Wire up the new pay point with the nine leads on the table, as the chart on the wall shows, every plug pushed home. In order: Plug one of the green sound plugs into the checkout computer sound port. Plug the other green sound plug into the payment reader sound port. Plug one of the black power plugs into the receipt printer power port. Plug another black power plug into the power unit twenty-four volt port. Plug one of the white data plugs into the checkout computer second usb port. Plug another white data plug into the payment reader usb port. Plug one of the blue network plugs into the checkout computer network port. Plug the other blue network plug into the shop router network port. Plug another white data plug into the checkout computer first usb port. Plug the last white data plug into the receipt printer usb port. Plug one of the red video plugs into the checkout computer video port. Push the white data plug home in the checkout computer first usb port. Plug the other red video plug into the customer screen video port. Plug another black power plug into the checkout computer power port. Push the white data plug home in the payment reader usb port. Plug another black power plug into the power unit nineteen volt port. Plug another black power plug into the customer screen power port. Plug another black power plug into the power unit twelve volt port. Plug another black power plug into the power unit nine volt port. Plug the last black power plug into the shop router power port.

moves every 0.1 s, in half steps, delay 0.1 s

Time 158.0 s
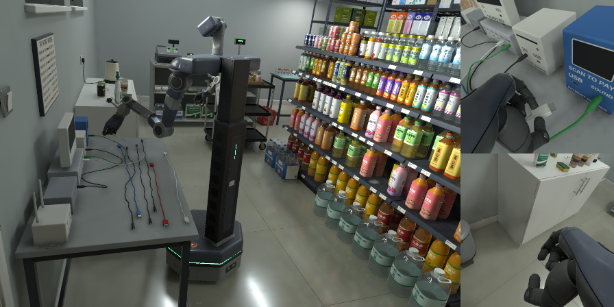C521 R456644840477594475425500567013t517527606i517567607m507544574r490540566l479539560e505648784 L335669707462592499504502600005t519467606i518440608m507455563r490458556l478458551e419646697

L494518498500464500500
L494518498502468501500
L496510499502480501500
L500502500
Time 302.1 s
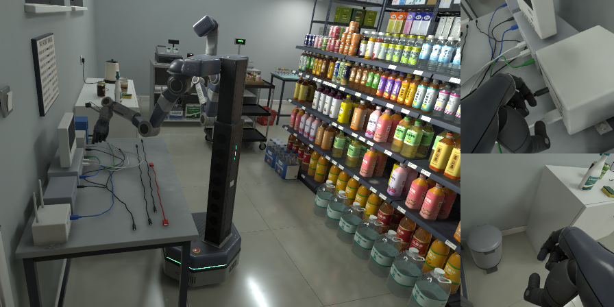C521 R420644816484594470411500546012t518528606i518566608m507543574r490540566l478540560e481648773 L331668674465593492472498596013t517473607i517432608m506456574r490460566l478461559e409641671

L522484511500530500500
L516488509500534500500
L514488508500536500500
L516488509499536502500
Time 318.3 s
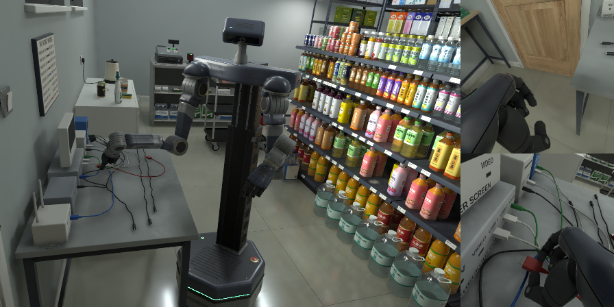C521 R365674609464593497479496598007t519531607i518562608m507545562r490544555l478542551e449644631 L531645523469594516546500589014t517473607i517432608m506456574r490460566l478461559e567648594

R455506487498486499500
R451508487498486499500t500509495
R458506487500490500500t500511494i502488493
R465502490500494500500t501513493i503486492
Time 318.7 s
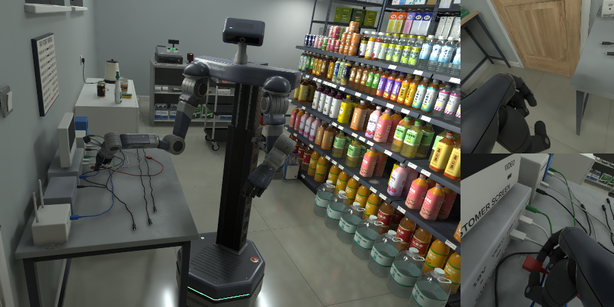C521 R356675606465594493472497596007t519531607i518562608m507545562r490544555l478542551e444641628 L531645523469594516546500589014t517473607i517432608m506456574r490460566l478461559e567648594

R475500494499496502500t501512494
R487498498t500508496i502490495
hold
hold
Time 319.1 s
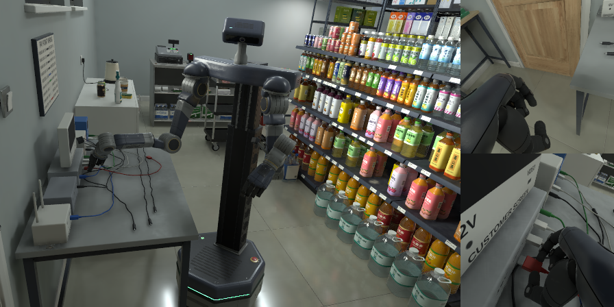C521 R351675604465593492469497595007t519531607i518561608m507545562r490544555l478542551e442640627 L531645523469594516546500589014t517473607i517432608m506456574r490460566l478461559e567648594

hold
hold
hold
R502500501
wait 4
R500498500502502501500
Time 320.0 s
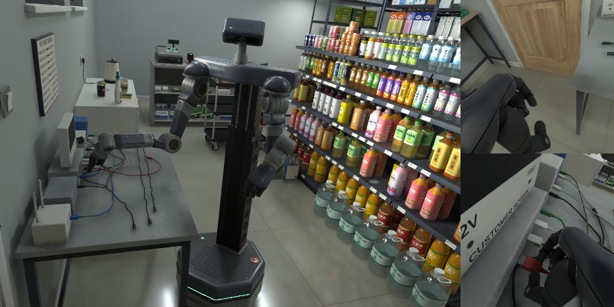C521 R351676604465593492469497595007t519531607i518562608m507545562r490544555l478542551e442640627 L531645523469594516546500589014t517473607i517432608m506456574r490460566l478461559e567648594

R497498500
R496498499
R496498499
R496498499
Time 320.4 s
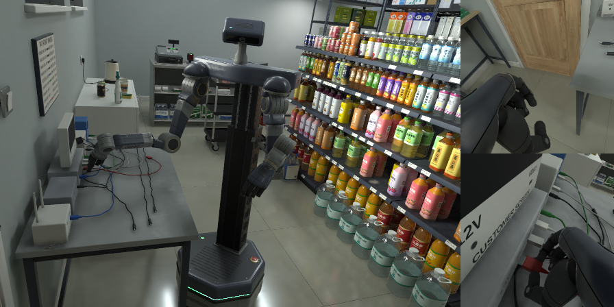C521 R350676604464593493470496595007t519531607i518562608m507545562r490544555l478542551e441639626 L531645523469594516546500589014t517473607i517432608m506456574r490460566l478461559e567648594

R494498501
R493498500t500509495i502489494
R491498499t500511494i502487493
R491498499t501513493i503486492
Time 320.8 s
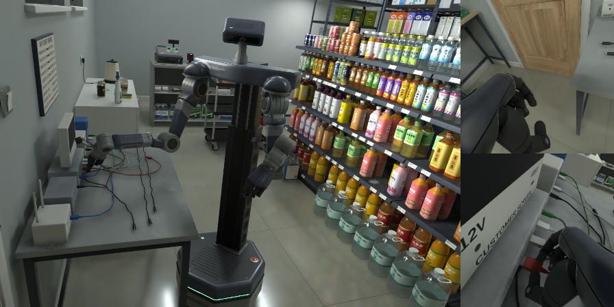C521 R350676604465593493470496595007t518531606i518562608m507545562r490544555l478542551e440639625 L532645523469594516546500589014t517473607i517432608m506456574r490460566l478461559e567648594

Rt501515492i503484490
R494498498t502517491i504482489
Rt502518490i502480487
hold
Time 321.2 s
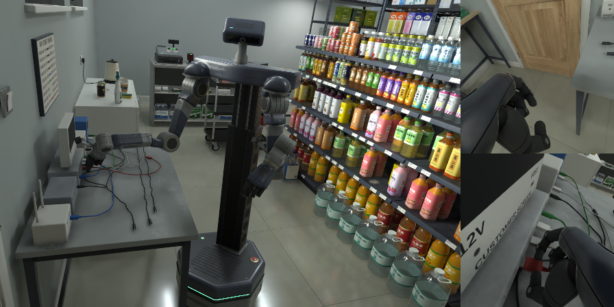C521 R349676604464593493471496595007t516532606i519562609m507545562r490544555l478542551e440638625 L531645523469594515546500589014t517473607i517432608m506456574r490460566l478461559e567648594

hold
Rt504518490
hold
hold
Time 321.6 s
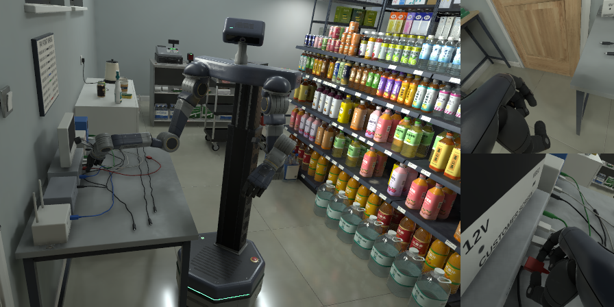C521 R349676603464593493470496595007t517532606i518562609m507545562r490544555l478542551e440638625 L532645523469594516546500589014t517473607i517432608m506456574r490460566l478461559e567648594

R492498497t504522486i505477483
R491498496t504523486i505476483
R487496493
R485496494i506476482
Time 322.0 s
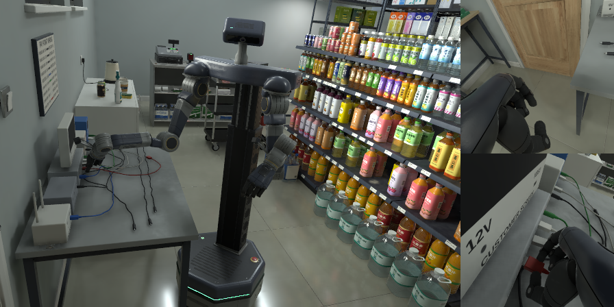C521 R349676603465593494471495595007t517532606i518562608m507545562r490544555l478542551e439638625 L532645523469594516546500589014t517473607i517432608m506456574r490460566l478461559e567648594

R483496493t505523485
R483496493
R481496492
R483496493
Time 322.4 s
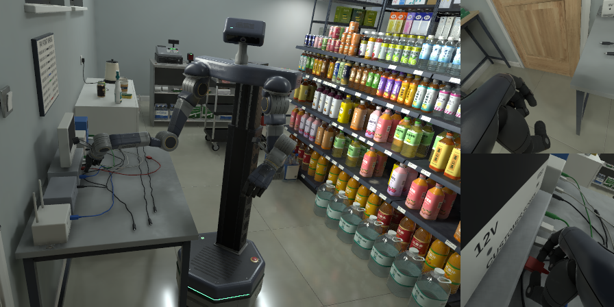C521 R347676603465593494471495596007t518532606i518562608m507545562r490544555l478542551e438637624 L532645523469594516546500589014t517473607i517432608m506456574r490460566l478461559e567648594

R484496491t503524485i506476483
hold
hold
hold
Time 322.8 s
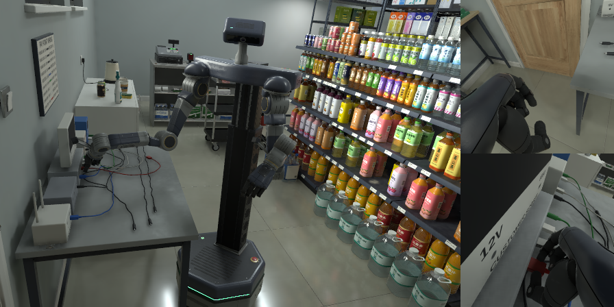C521 R347676603465593494471495596007t516532606i518563609m507545562r490544555l478542551e437636624 L532645523469594516546500589014t517473607i517432608m506456574r490460566l478461559e567648594

hold
R498496496
R504498501
R509498501
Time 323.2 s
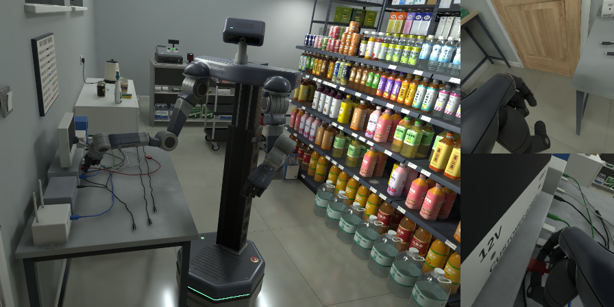C521 R347675603464593493470496595007t517532606i518562609m507545562r490544555l478542551e438637624 L531645523469594516546500589014t517473607i517432608m506456574r490460566l478461559e567648594

R509498501
R509498501
hold
hold
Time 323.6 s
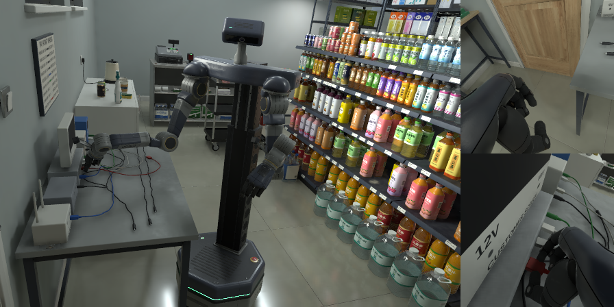C521 R347675603464593493470496595007t519532607i518562609m507545562r490544555l478542551e439638625 L531645523470594515546500589014t517473607i517432608m506456574r490460566l478461559e567648594

hold
hold
hold
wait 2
R498498499
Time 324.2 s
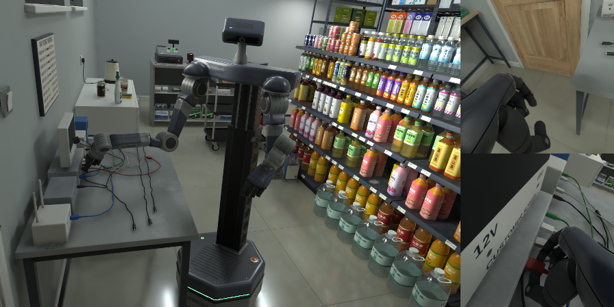C521 R347675603464593493470496595006t519532607i518562609m507545562r490544555l478542551e439638625 L531645523469594516546500589014t517473607i517432608m506456574r490460566l478461559e567648594

R492498497t501518489i504481488
R492498497t500507497i501493497
Rt501499500i500501500
Rt501497500i500502500
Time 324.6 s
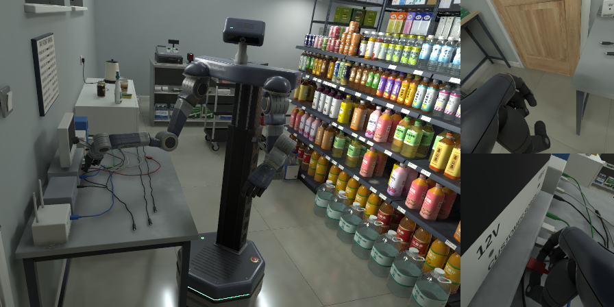C521 R347675603464593493470496595007t518532606i518563609m507545562r490544555l478542551e438637624 L532645523469594516546500589014t517473607i517432608m506456574r490460566l478461559e567648594

Rt501496501i500503500
Rt500495502i499503500
Rt499497500i499504499m500499505r500498504l500499504
Ri500502499m500498507r500499503l500499503
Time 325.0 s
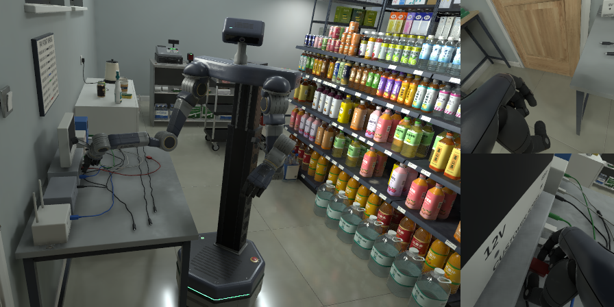C521 R346676602464593493470496595014t519527608i517566609m507545563r490543556l478541551e438637624 L531645523470594516546500589014t517473607i517432608m506456574r490460566l478461559e567648594

Rt499500499m500499508r500499505l501498506
Ri500501499m500500506r500499503l500500503
R500496503m500500505r500497504l500500503
R505486504r500498504l500500502
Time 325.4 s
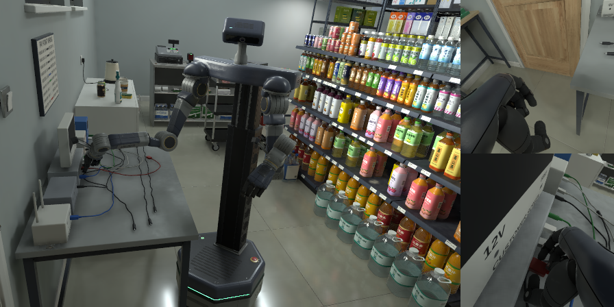C521 R346675602464593493470496595014t518527607i517567607m507544572r490541562l478540557e438637624 L531645523469594516546500589014t517473607i517432608m506456574r490460566l478461559e567648594

R511472505r500499504
R520466507i500499501r500500502
R523466509r500500502l501500501
R517480507
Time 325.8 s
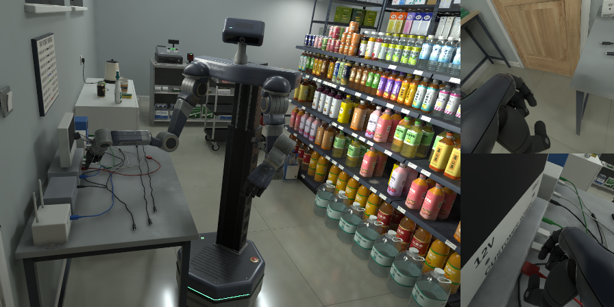C521 R350669604464593493470496595014t518527607i517567608m507543574r490540565l478540558e440638625 L531645523469594516546500589014t517473607i517432608m506456574r490460566l478461559e567648594

hold
Rl500499501
R499498502
R499500502t499497500i500503500
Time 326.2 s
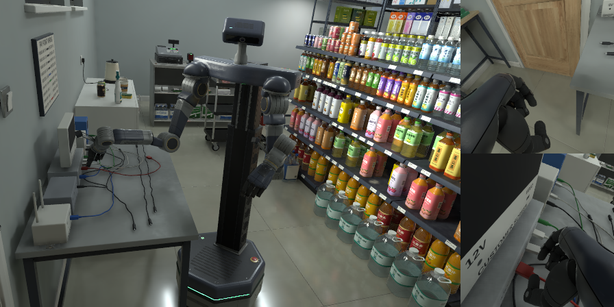C521 R350668604464593493470496595013t518527607i517567608m507543574r490540566l479539560e440638625 L531645523469594516546500589014t517473607i517432608m506456574r490460566l478461559e567648594

R490518503
R485536504502498501500
R488538503
R496530502
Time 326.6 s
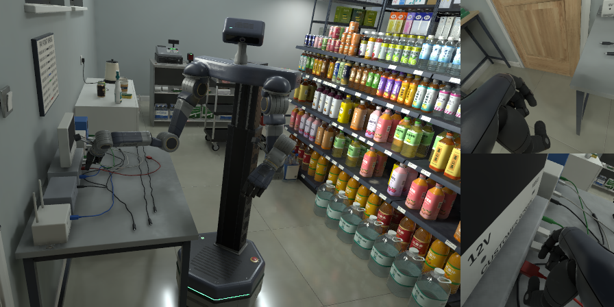C521 R348674604464593494469495595018t517524607i517570608m507543574r490540566l479539560e439638625 L531645523469594516546500589014t517473607i517432608m506456574r490460566l478461559e567648594

R502516501500500500500
hold
R500504503
R500504503t501504500i500496500
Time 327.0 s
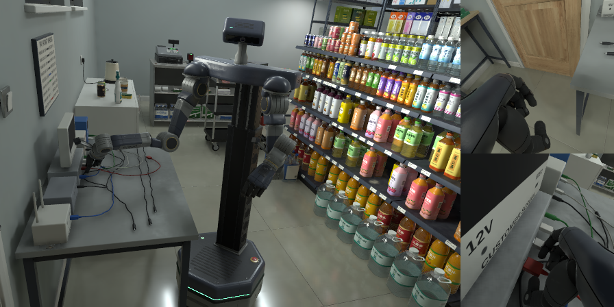C521 R348676604464593494469494595018t517524607i517570608m507543574r490540566l479539560e439638625 L532645523469594516546500589014t517473607i517432608m506456574r490460566l478461559e567648594

Rt501505500i500495500
hold
Ri500495500
Rt499497500i500495500
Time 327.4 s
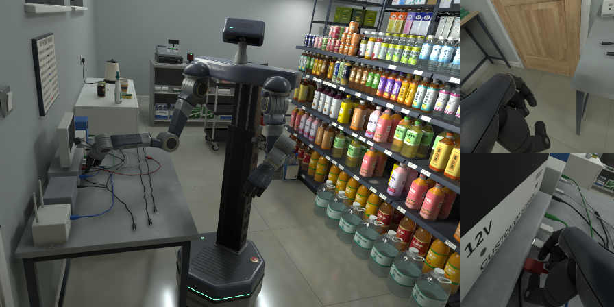C521 R348676604464593494469494595012t518528607i517566608m507543574r490540566l479539560e439638625 L531645523469594516546500589014t517473607i517432608m506456574r490460566l478461559e567648594

Ri501495500
Ri501495500
Ri501495500
Ri500495500
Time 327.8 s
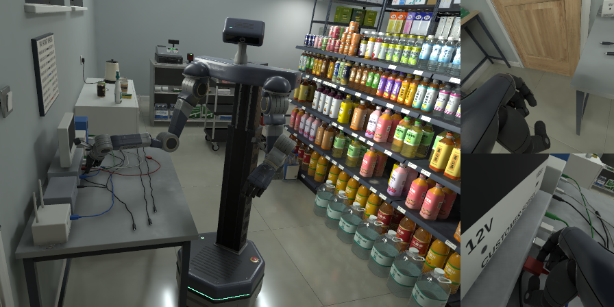C521 R348677604464593494469494595012t517525607i518560608m507543574r490540566l479539560e439638625 L531645523469594516546500589014t517473607i517432608m506456574r490460566l478461559e567648594

Rt501503499i500498499r500501499
Rt501510497i501494496m500500498r500501498l500501498
Rt502517493i503488491m500500497r500500497l501500497
Rt502519491i504484489m500500497r500500497l501500497
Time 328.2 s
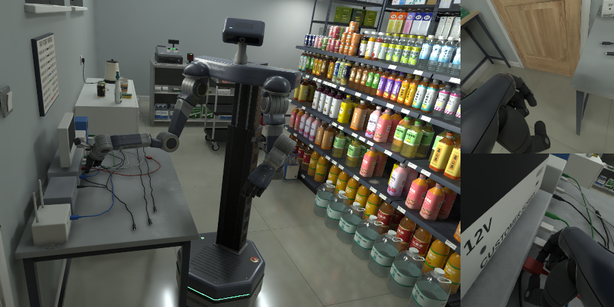C521 R348677604464593494469495595007t517529606i518559607m507544572r490540564l479539558e439638625 L531645523469594516546500589014t517473607i517432608m506456574r490460566l478461559e567648594

Rm500500497r500500497l501501497
Rt502518491i504481489m500500497r500500497l501500497
Rm500500497r500500497l500500498
Rm500500497r500500497l500500498
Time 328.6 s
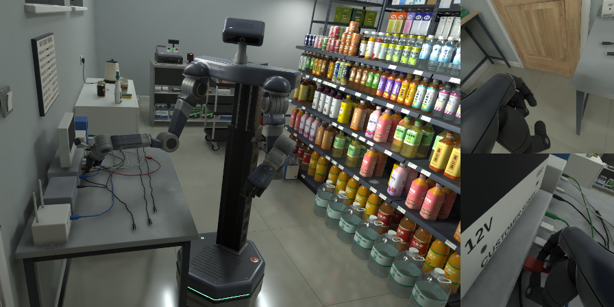C521 R348677604464593494469494595005t517531607i518559608m507544568r490540561l479539555e440638625 L531645523469594516546500589014t517473607i517432608m506456574r490460566l478461559e567648594

Rt502520488i505478485m500500497r500500497l500500498
R497498500t503522487i506476483m500500497r500501497l500501498
R494498498t503522486i506476482m500500497
R492498497m500501498l500501499
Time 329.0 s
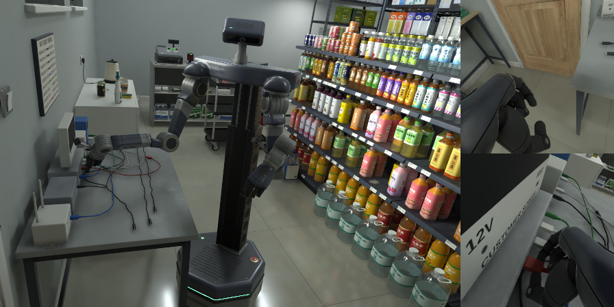C521 R348677604464593494469494595005t516532606i518559608m507544565r491541557l479540552e439638625 L532645523469594516546500589014t517473607i517432608m506456574r490460566l478461559e567648594

R491498496i506476483m500501498r499501499l500501499
R489498495
R486498495
R486498495r500502499
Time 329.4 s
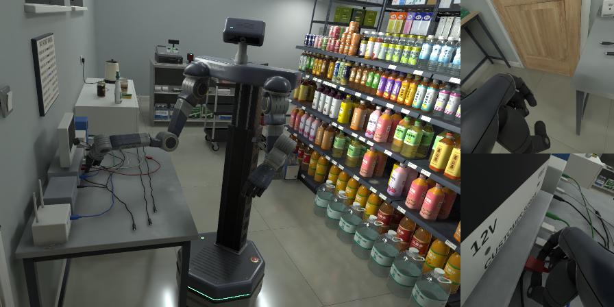C521 R347677604465593494470494595005t515532606i518560608m507545563r490542556l478541551e438637625 L532645523469594516546500589014t517473607i517432608m506456574r490460566l478461559e567648594

R485496494
R483496493
R480496493t505522486
R480496493
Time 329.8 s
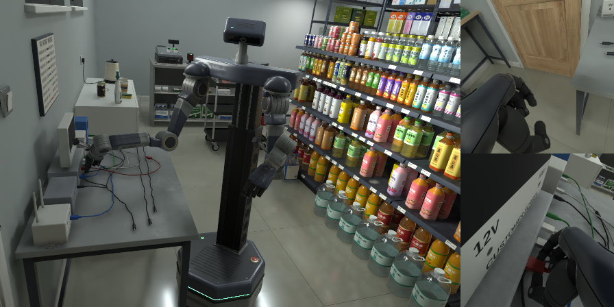C521 R347677604465593495470494595005t515532606i518560608m507545563r490543556l478541551e438637624 L532645523469594516546500589014t517473607i517432608m506456574r490460566l478461559e567648594

hold
hold
R492498497
R502498501
R503498502
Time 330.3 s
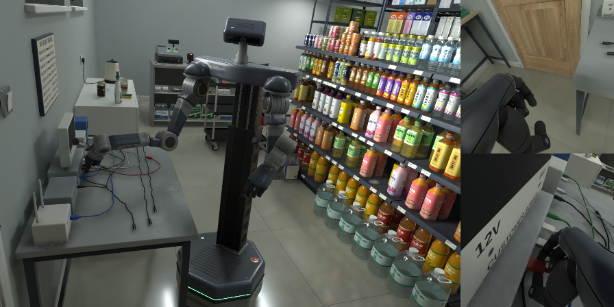C521 R347676604464593494470494595005t515532606i518560608m507545563r490543556l478541551e439638625 L532645523469594516546500589014t517473607i517432608m506456574r490460566l478461559e567648594

R503498502
R503498502
hold
hold
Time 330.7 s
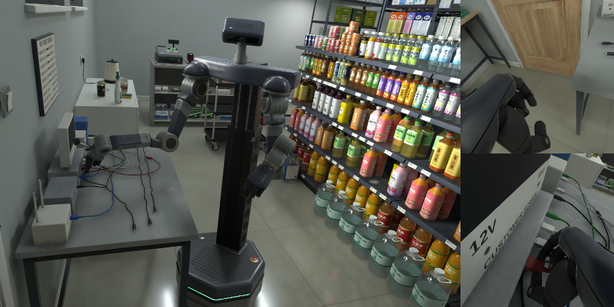C521 R347677604464593494469494595005t516532606i518560608m507545563r490543556l478541551e439638625 L531645523469594516546500589014t517473607i517432608m506456574r490460566l478461559e567648594

hold
hold
R503498502
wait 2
R497498500
R491496499t502518490i504480488
Rt501506497i501492497
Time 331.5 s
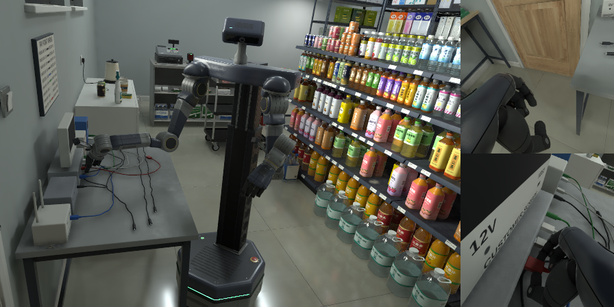C521 R347677604465593494469494595005t516532606i518560608m507545563r490543556l478541551e438638625 L531645523469594516546500589014t517473607i517432608m506456574r490460566l478461559e567648594

Rt501499500i500499500
Rt502497500i500501500
Rt501496501i500502499
R496500499t501495501i500503499
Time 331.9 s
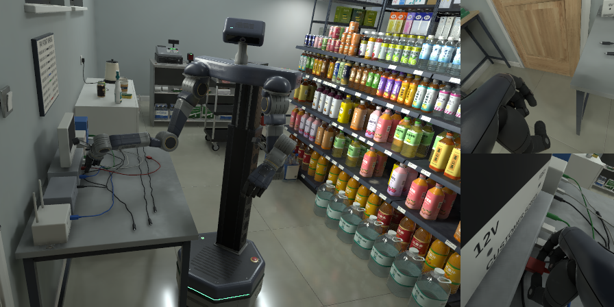C521 R347676603464593494469494595009t516530607i518562609m507545563r490543556l478541551e438637625 L532645523469594516546500589014t517473607i517432608m506456574r490460566l478461559e567648594

Rt500495499i499506498m500499505r500498504l500500503
Rt501499499i499506499m500498507l500499503
Rt501501499i499506500m500498508r500498507l501498506
Rm499500506r500500504
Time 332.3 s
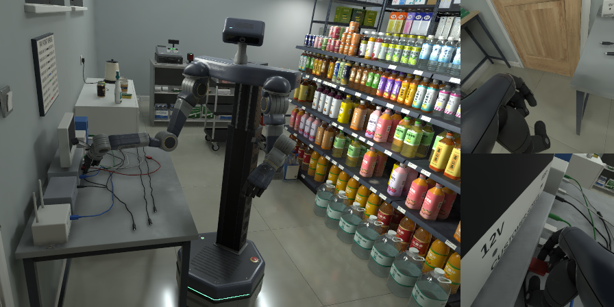C521 R346676603464593494469494595014t516526607i518566607m507543568r490541559l478541554e438637624 L531645522469594516546500589014t517473607i517432608m506456574r490460566l478461559e567648594

R501498506i499504501m499501504r500500504l500500503
R505486506i499504501m500501503r500500502l500500502
R511474508r500500502l500500502
R519468508i500501501m500500501
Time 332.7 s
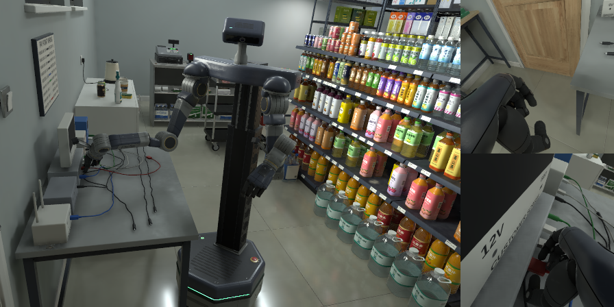C521 R347674603464593494469494595015t517527607i517569608m506543574r490541564l478540558e439638625 L531645523469594516546500589014t517473607i517432608m506456574r490460566l478461559e567648594

R523468509i500498500r500499501
R517478507i500497500r500499501
hold
hold
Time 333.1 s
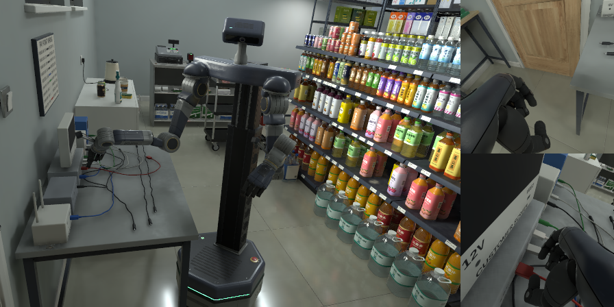C521 R350669605464593494469495595014t517527607i517568608m506543574r490540566l478539559e441639626 L531645523469594516546500589014t517473607i517432608m506456574r490460566l478461559e567648594

Ri500499500
hold
hold
R499498502
hold
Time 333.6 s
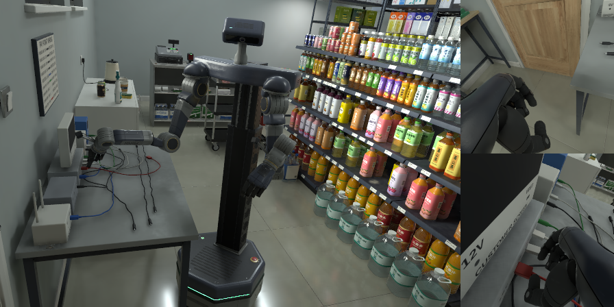C521 R350669605464593494469495595013t517527607i517567608m506543574r490540566l478539559e441639626 L531645523469594516546500589014t517473607i517432608m506456574r490460566l478461559e567648594

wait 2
Rt501499501i500501502
Rt501494508i498509510
Rt501480517i497523517
Rt500469516i498531513
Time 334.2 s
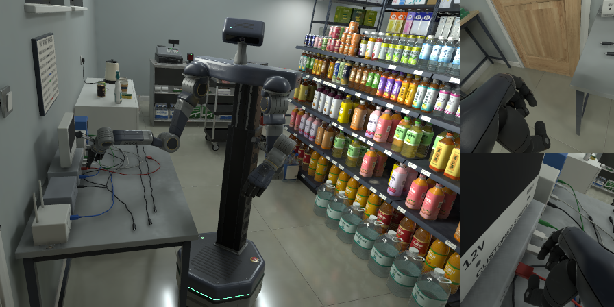C521 R350669605464593494469495595020t518523612i516573615m506543574r490540566l479539559e440639625 L531645523469594516546500589014t517473607i517432608m506456574r490460566l478461559e567648594

Rt498469508i500524505
Ri501515499
Rt498491498
hold
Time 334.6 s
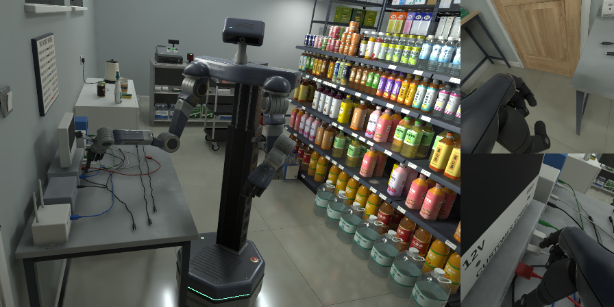C521 R350669605464593494469495595069t516490624i515604624m506543574r490540566l479539559e440639625 L531645523469594516546500589014t517473607i517432608m506456574r490460566l478461559e567648594

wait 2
Rt500508501i500487501
Rt500511501i500483501
Rt500513501i500485501
Rt500512500i500487500
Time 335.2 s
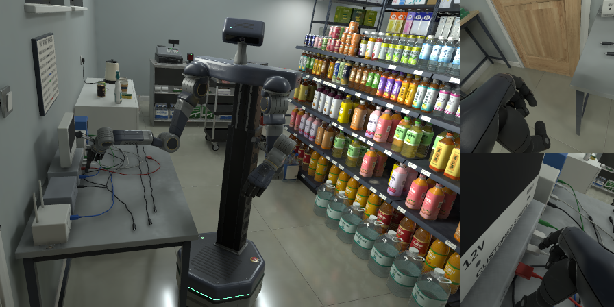C521 R350669605464593494469495595055t516497624i515591625m506543574r490540566l479539559e440639625 L531645523469594516546500589014t517473607i517432608m506456574r490460566l478461559e567648594

Rt499512500i500487500
Rt499513500i500488500
Rt500512500i500488500
Rt500511500i500493500
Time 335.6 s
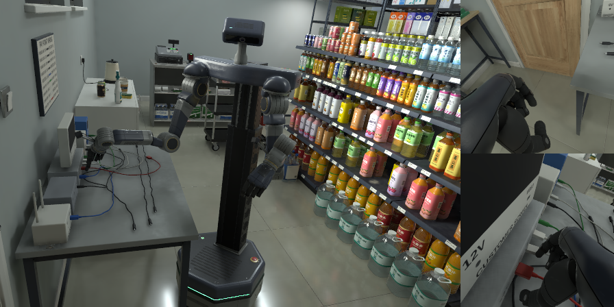C521 R350669605464593494469495595033t515512624i515576625m506543574r490540566l479539559e440639625 L531645523469594516546500589014t517473607i517432608m506456574r490460566l478461559e567648594

Rt500509500i500495500
Rt500505500i500499500
Rt501508498i501487497m500500499r500500499l500500499
Rt500502500i500497500m500501500r500500501l501500500
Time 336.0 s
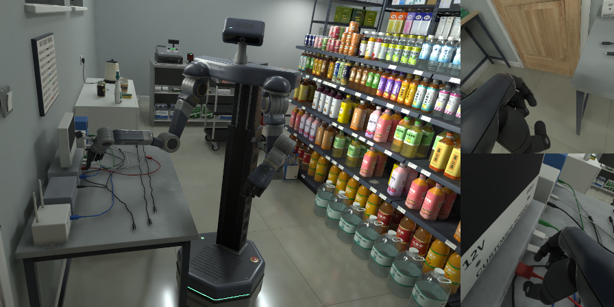C521 R350669605464593494469495595020t515522624i515570625m506543574r490540566l478539559e440639625 L531645523469594516546500589014t517473607i517432608m506456574r490460566l478461559e567648594

Rt501509498i501492498m500500499r500501500
Rt502525492i503480492m500500498r500501498l500500498
Rt500502500i500499500m500500501r499500500l500499500
Rt499492502i498510503r500500501l500500501
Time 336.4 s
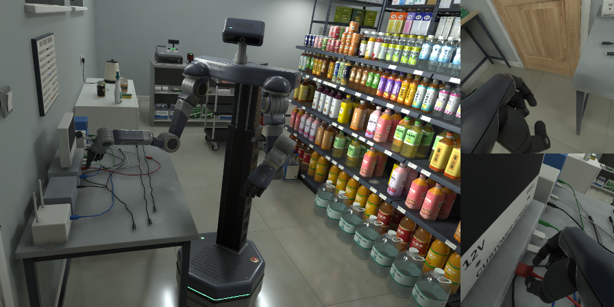C521 R350669605464593494469495595000t516539620i517553620m506543572r490541565l479539558e440639625 L531645523469594516546500589014t517473607i517432608m506456574r490460566l478461559e567648594

Rt499486504
hold
hold
R512486514498500499500i500501500
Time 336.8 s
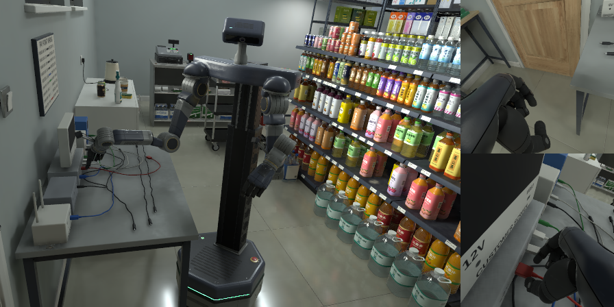C521 R350669605464593494469495595015t515526624i515567625m506544575r490541566l479539560e440639625 L531645523469594516546500589014t517473607i517432608m506456574r490460566l478461559e567648594

R519476531496500499500
R505474555492500497500
R485478568489500495500
R483486547492500497500
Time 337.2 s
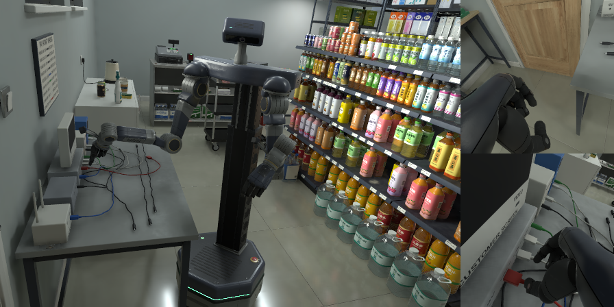C521 R351664613466593490469499595015t515525624i515568625m506544575r490541566l479539560e442641630 L531645523469594516546500589014t517473607i517432608m506456574r490460566l478461559e567648594

hold
hold
hold
hold
